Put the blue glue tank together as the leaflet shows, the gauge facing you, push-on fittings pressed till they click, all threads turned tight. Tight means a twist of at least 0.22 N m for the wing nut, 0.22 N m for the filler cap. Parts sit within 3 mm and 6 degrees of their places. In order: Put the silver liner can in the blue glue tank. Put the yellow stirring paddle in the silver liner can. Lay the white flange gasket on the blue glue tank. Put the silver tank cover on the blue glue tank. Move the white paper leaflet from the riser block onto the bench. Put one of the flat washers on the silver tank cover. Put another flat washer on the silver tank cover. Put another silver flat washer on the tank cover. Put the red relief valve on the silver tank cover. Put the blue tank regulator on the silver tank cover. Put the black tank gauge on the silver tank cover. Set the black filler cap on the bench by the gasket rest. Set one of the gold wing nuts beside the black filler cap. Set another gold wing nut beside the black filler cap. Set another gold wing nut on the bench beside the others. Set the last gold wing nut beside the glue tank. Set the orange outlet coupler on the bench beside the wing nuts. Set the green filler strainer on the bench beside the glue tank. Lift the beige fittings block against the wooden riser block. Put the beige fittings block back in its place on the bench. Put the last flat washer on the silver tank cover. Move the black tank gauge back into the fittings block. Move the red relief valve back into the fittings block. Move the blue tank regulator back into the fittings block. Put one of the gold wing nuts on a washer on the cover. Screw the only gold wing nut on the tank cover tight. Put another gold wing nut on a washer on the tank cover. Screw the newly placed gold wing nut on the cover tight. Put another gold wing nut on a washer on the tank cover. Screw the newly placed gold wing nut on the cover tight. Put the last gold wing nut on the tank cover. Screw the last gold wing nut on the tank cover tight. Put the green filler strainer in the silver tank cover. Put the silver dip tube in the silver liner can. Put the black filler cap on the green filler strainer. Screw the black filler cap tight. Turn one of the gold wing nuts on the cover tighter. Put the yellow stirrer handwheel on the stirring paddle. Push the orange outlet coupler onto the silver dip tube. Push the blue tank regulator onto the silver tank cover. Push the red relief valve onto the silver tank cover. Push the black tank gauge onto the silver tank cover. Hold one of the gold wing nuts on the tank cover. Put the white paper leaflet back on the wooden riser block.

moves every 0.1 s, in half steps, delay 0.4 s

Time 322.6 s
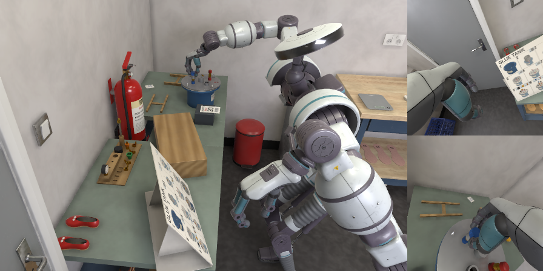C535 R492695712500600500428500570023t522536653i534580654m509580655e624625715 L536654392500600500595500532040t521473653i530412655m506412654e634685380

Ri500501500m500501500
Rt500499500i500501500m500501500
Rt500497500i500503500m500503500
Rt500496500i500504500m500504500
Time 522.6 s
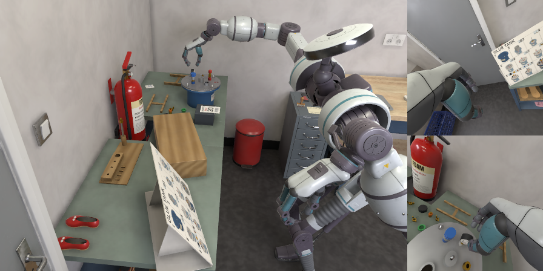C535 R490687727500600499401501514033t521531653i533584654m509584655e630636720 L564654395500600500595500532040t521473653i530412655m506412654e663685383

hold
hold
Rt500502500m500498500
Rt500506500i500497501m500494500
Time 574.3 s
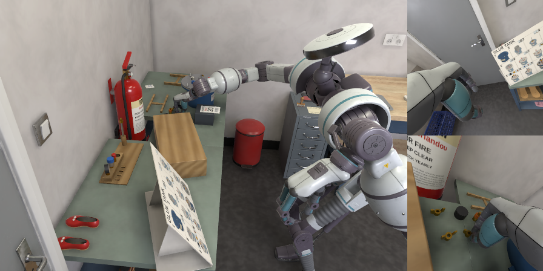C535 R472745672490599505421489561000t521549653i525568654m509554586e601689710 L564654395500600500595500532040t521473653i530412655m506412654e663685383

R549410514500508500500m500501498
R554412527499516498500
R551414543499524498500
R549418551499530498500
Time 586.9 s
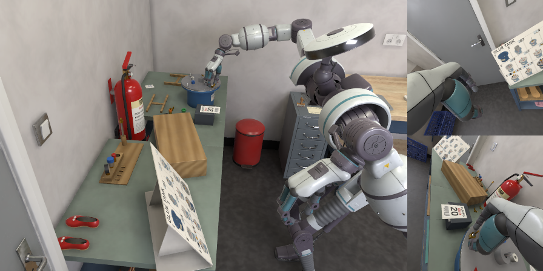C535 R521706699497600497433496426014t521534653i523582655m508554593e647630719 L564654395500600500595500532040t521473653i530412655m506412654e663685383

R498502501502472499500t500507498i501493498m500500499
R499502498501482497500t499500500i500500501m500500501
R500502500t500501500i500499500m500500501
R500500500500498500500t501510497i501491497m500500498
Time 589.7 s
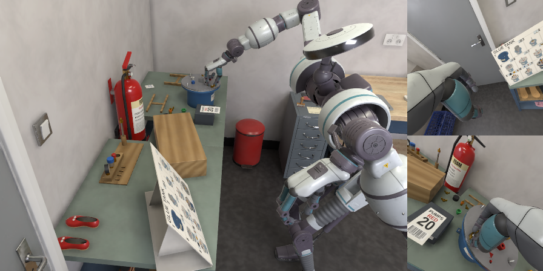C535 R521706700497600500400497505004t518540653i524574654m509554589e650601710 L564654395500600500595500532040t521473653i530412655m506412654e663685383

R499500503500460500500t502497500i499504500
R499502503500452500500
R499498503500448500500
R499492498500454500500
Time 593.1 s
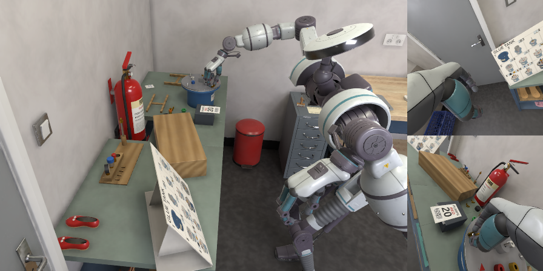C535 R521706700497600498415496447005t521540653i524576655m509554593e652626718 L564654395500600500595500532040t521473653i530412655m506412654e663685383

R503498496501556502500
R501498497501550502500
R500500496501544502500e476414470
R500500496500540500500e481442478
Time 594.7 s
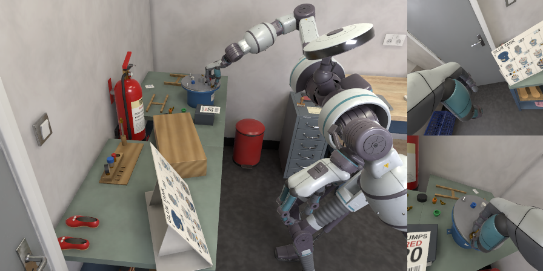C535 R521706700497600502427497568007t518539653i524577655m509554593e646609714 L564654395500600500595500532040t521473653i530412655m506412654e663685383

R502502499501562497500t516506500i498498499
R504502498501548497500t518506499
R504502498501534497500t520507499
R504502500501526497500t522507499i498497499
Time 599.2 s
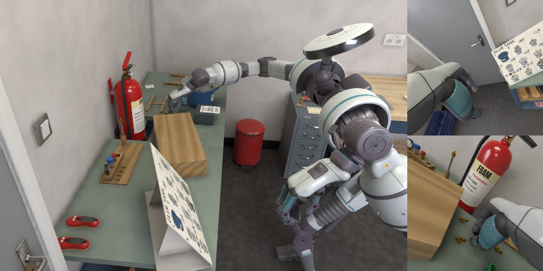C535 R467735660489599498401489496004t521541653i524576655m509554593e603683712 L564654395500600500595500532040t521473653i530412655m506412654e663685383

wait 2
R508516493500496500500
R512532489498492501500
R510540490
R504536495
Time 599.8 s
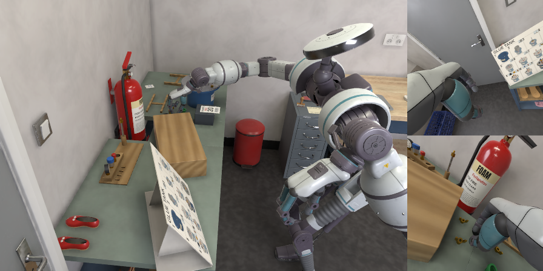C535 R467734660489599498401489496004t521541653i524576655m509554593e603683712 L564654395500600500595500532040t521473653i530412655m506412654e663685383

R500532500
R500526500
R500514500
hold
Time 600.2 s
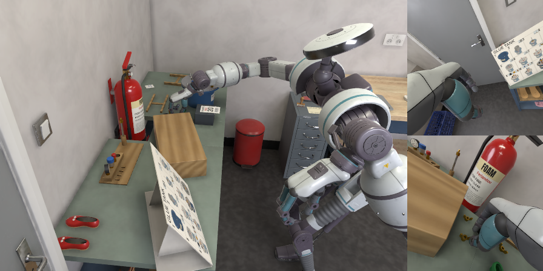C535 R469739659489599497401489493004t521541653i524576655m509554593e605683712 L564654395500600500595500532040t521473653i530412655m506412654e663685383

R500500500
Rt500504500i500497500
Rt500506500i500495500
Rt500506500i501495500
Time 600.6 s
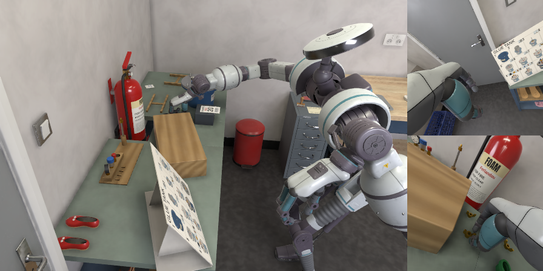C535 R469745659489599497401489493004t521541653i524576655m509554593e605686712 L564654395500600500595500532040t521473653i530412655m506412654e663685383

Rt500505500i501495500
Rt500505500i501495500
Rt500505500i500495500
Rt500502499i500498499
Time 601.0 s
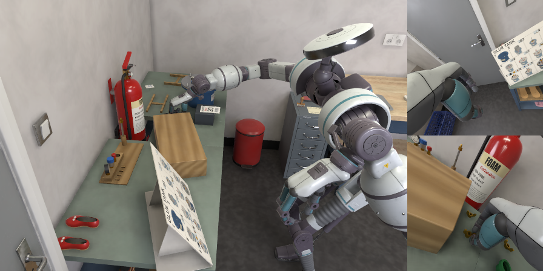C535 R469745659489599497401489493000t521545653i524573655m509554593e605686712 L564654395500600500595500532040t521473653i530412655m506412654e663685383

Rt501506497i501494497m500500498
Rt502510496i502490496m500499496
Rt502512496i502489496
Rm500500496
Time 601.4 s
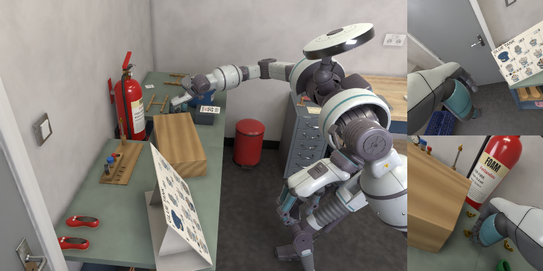C535 R469744659489599497401489493000t521548654i525569656m509554593e605686712 L564654395500600500595500532040t521473653i530412655m506412654e663685383

R500484500m500500496
R500456500500502500500m500500496
R503428514500510500500m500500496
R510414535500522500500
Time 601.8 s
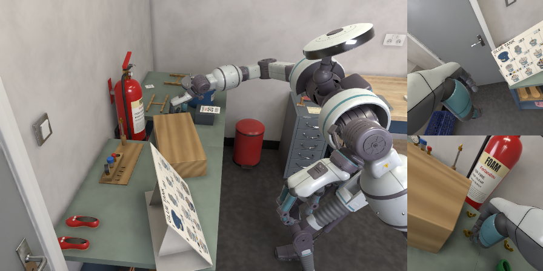C535 R469745659489599497401489493000t521549653i525568655m509554589e605686712 L564654395500600500595500532040t521473653i530412655m506412654e663685383

R515412556500532500500m500500496
R517418568500536500500
R518432570501538497500m500500497
R518442566501540497500m500501498
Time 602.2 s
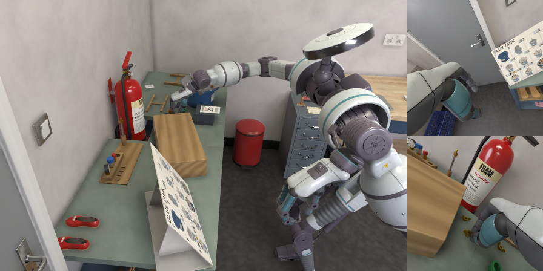C535 R469735661489599498401489498000t521549653i525568655m509554584e605683713 L564654395500600500595500532040t521473653i530412655m506412654e663685383

R516452558502542499500
R513456552500542500500
R512462551502540499500e496486502
R511464549502540499500e493494499
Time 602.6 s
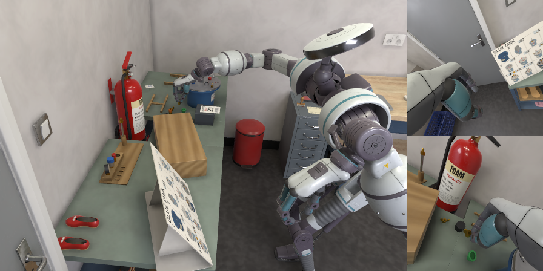C535 R472720673489599500403489520000t521549653i525568655m509554581e609672716 L564654395500600500595500532040t521473653i530412655m506412654e663685383

R512466546502540499500
R510468543502542499500
R511472542502542499500
R510472543502540499500
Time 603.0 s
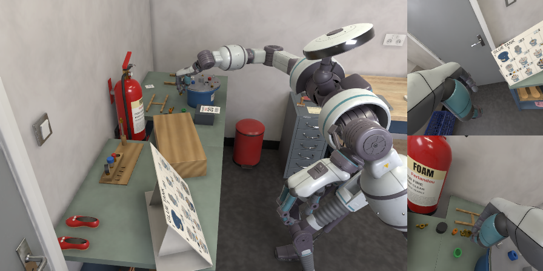C535 R476710685490599504414489550000t521549653i525568655m509555580e611667718 L564654395500600500595500532040t521473653i530412655m506412654e663685383

R511472544502540499500
R511472544501540497500
R511472544501542497500
R510472547501542497500
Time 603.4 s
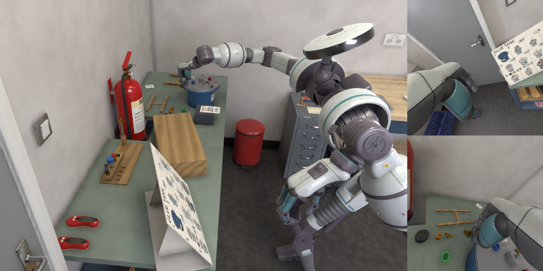C535 R478703695491599507432489573000t521549653i525568655m509555580e608669717 L564654395500600500595500532040t521473653i530412655m506412654e663685383

R511474549502542499500
R513474552502540499500
R513474557502540499500
R514472563502540499500e472500490
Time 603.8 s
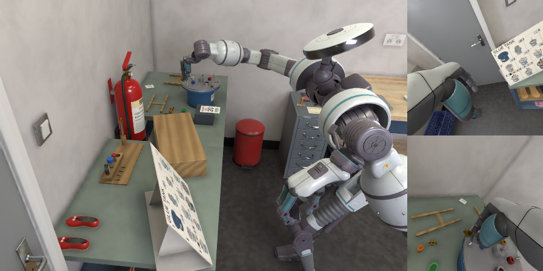C535 R481697704493599508455489589000t521549653i525568655m509555580e603672715 L564654395500600500595500532040t521473653i530412655m506412654e663685383

R517478573501542497500e478494494
R522482586501542497500e490468503
R522498590501538497500e499462507
R524518589502534499500e508476507
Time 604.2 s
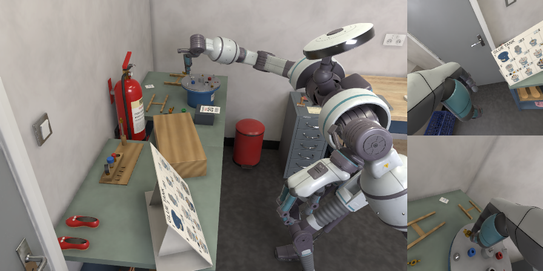C535 R483691715496599510482489598000t521549653i525568655m509555580e598675713 L564654395500600500595500532040t521473653i530412655m506412654e663685383

R519544567502526499500e508500502
R510560540502518499500
R501554515502510499500
R499528503
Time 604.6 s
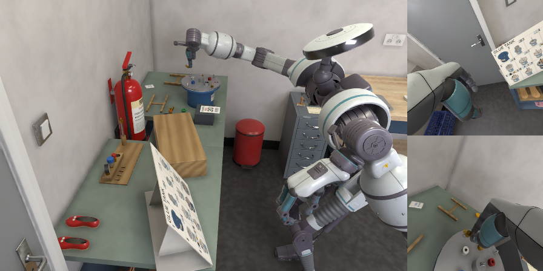C535 R488689733500599511510490599000t521549653i525568655m509555580e595669713 L564654395500600500595500532040t521473653i530412655m506412654e663685383

hold
R502498499501500502500
hold
hold
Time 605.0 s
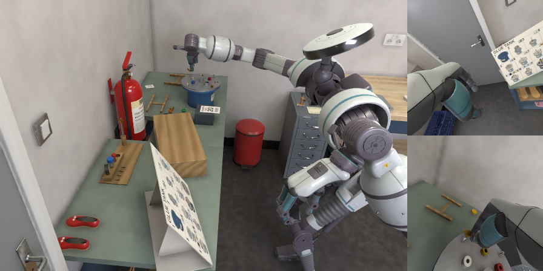C535 R490699740502599511522489597000t521549653i525568655m509555580e596671713 L564654395500600500595500532040t521473653i530412655m506412654e663685383

R499502498498500501500
R501506497495500503500
R504508498496500505500
R504510500
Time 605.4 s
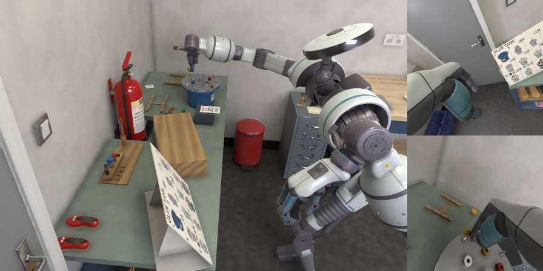C535 R490699740501599511522489597000t521549653i525568655m509555580e596671713 L564654395500600500595500532040t521473653i530412655m506412654e663685383

R503510501498500501500
R502510504
R502510504
R501510502
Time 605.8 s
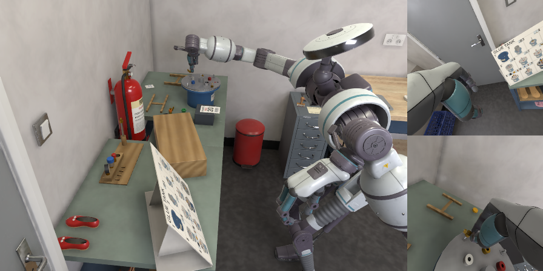C535 R490701740499600509522491597000t521549653i525568655m509555580e598671713 L564654395500600500595500532040t521473653i530412655m506412654e663685383

R501512497
R499512498
R499512498
R500512500
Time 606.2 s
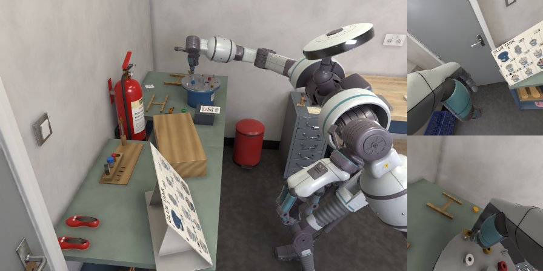C535 R491703740499600508522492597000t521549653i525568655m509555580e599671714 L564654395500600500595500532040t521473653i530412655m506412654e663685383

R500512500
hold
R500500500
hold
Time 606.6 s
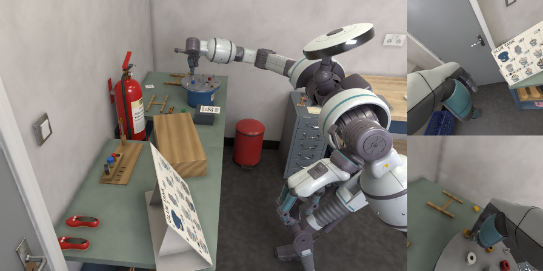C535 R491705740499600508522492597000t521549653i525568655m509555580e599671714 L564654395500600500595500532040t521473653i530412655m506412654e663685383

R500500500
hold
hold
hold
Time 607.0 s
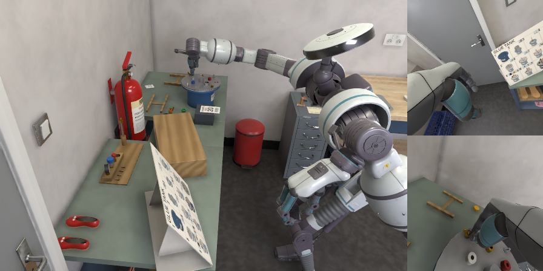C535 R491706740499600508522492597000t522549653i525568655m509555580e599671714 L564654395500600500595500532040t521473653i530412655m506412654e663685383

R500498504495482498500t501506498i501493498
R501496511488466495500t500501500i500498500
R504496511485456497500t500499500i500501500
R506496511484456500500
R508494510484456500500t500501499
R508494511484456500500t500501499i500502500
R507494512485454497500t499499499i499504500
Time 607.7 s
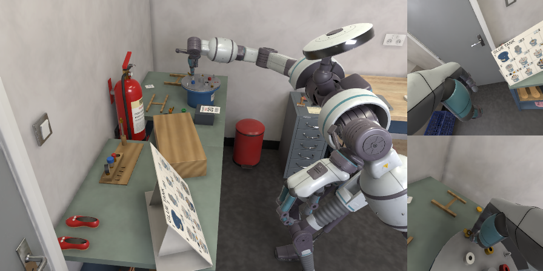C535 R491705740500600505511495599000t522548653i525568655m509555580e602669715 L564654395500600500595500532040t521473653i530412655m506412654e663685383

R508494511485452497500t499494499i499508500m500500502
R520494503485440494500t499489499i498511500m500499509
R534494495485424494500t500487500i499512500
R537492484486412492500i499508500m500500504
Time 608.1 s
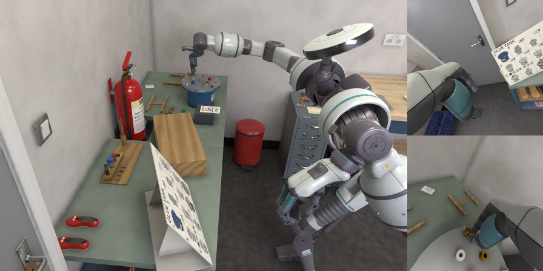C535 R492705742502600494480506598000t522545654i525569655m509555580e612660719 L564654395500600500595500532040t521473653i530412655m506412654e663685383

R533492477489408492500t500496501m500500503e537444500
R518496474492404493500m500499504
R502500474496402497500
R484500479497402499500m500500503
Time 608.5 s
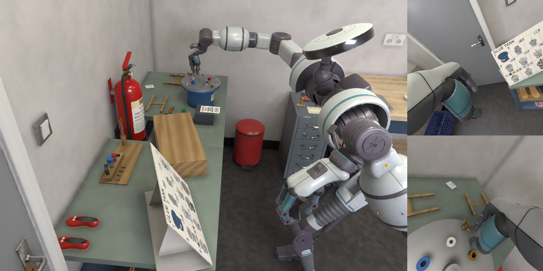C535 R495705742510599487449516584008t521538652i523578655m509554585e621646721 L564654395500600500595500532040t521473653i530412655m506412654e663685383

R472502486500404500500
R463502495498408501500m499501501
R461502508499418498500e408602482
R468502513499438498500
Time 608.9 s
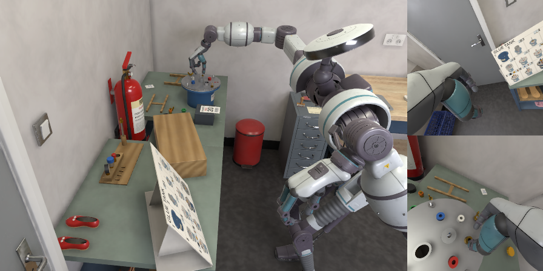C535 R501703737523597492409524535017t521531653i523584655m509553590e626640721 L565654395500600500595500532040t521473653i530412655m506412654e663685383

R482500508499468498500
hold
R503496501502500499500
hold
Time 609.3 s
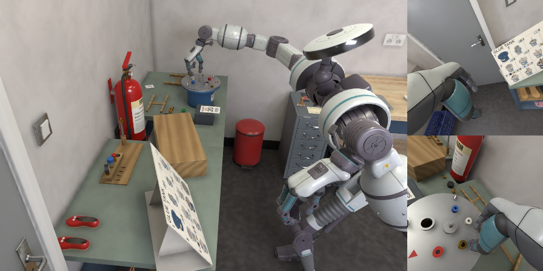C535 R495703736522597507407523471017t521532654i523584655m509554592e613657719 L564654395500600500595500532040t521473653i530412655m506412654e663685383

R493502504
R476506511
R467506518
R470504528
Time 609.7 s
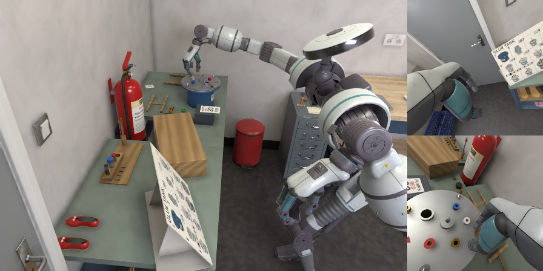C535 R492703738521597512415524453017t521532654i523584655m508554592e607662717 L564654395500600500595500532040t521473653i530412655m506412654e663685383

R485502535
R504500541
R521500539
R535500526
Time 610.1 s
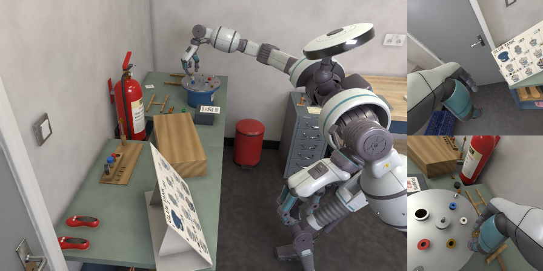C535 R489704739521597512415524453017t521532654i523584655m508554592e601665715 L564654395500600500595500532040t521473653i530412655m506412654e663685383

R542500509
R542500489
R532500471i500496500
R515500457i500496500
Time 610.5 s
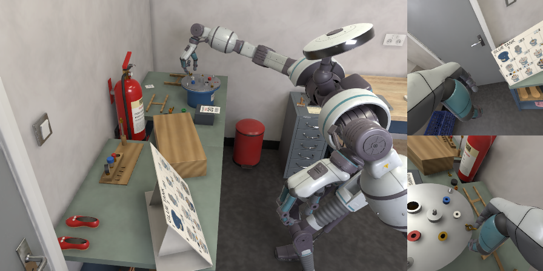C535 R488704747521597511415524452018t521532654i523586655m508554592e597667714 L564654395500600500595500532040t521473653i530412655m506412654e663685383

R495502453i500496500
R475504459
R462504473
R454504496i499504501
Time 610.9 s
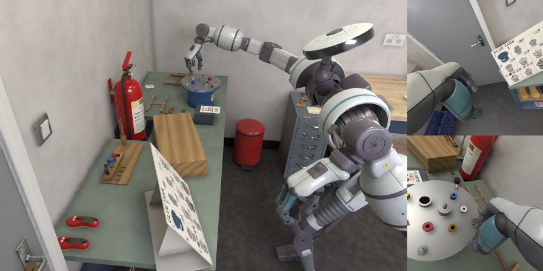C535 R495704747521597512415524453019t521532654i522586655m508554592e608662718 L564654395500600500595500532040t521473653i530412655m506412654e663685383

R459506516i499505501
R473504533i499506500
R494502542i498506500
R516500541i499504500
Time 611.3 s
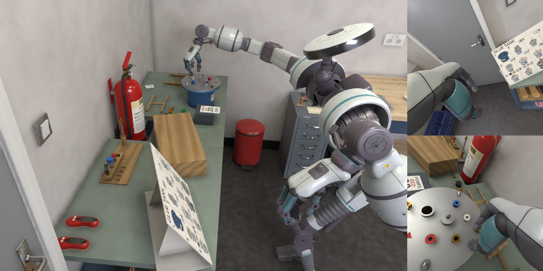C535 R492704739521597512415524453015t521531654i523579654m508554592e606663717 L565654395500600500595500532040t521473653i530412655m506412654e663685383

R532500530
R541500512
R539500492i500497499
R534500475i500495499
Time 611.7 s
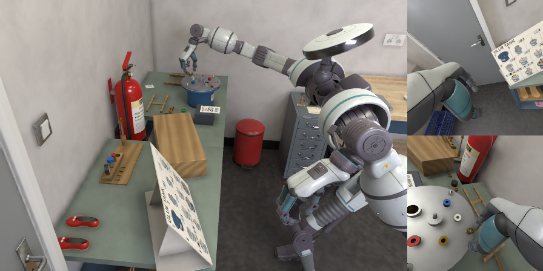C535 R486704744521597511415524453018t521532654i523585655m508554593e596668713 L564654395500600500595500532040t521473653i530412655m506412654e663685383

R519502460i500495499
R501500452i500496500
R482502455
R466506466e467518491
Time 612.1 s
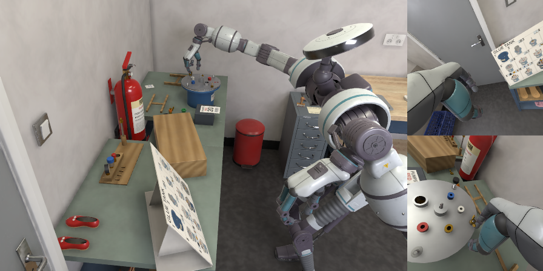C535 R493704748521597512415524453020t521532654i522589655m508554593e604664716 L564654395500600500595500532040t521473653i530412655m506412654e663685383

R455506488e449530482
R456506511i499505501
R468504529i498506501
R488502541i498506501
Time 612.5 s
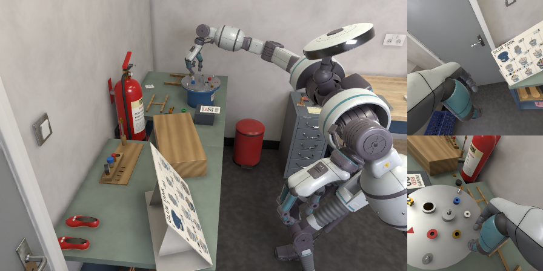C535 R495704741521597512415524454015t521531654i523580654m508554592e609662718 L564654395500600500595500532040t521473653i530412655m506412654e663685383

R509500541i499504500
R529500532
R539500517
R542500498i500497500
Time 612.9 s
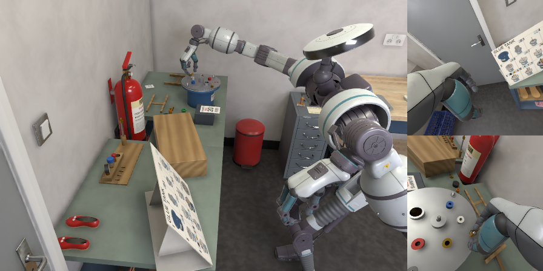C535 R487705742521597511415524453017t521532654i523582655m508554593e598667714 L564654395500600500595500532040t521473653i530412655m506412654e663685383

R536500478i500495500
R523500462
R504502454i500495499
R486502453i500496499
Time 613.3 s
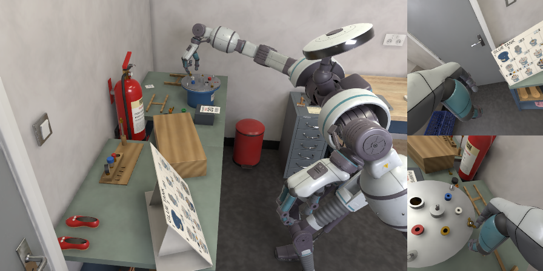C535 R491705748521597512415524453020t521532654i522589655m508554593e600666715 L564654395500600500595500532040t521473653i530412655m506412654e663685383

R471504464
R460506481i499503500
R458506498i499505501
R465506510i499506501
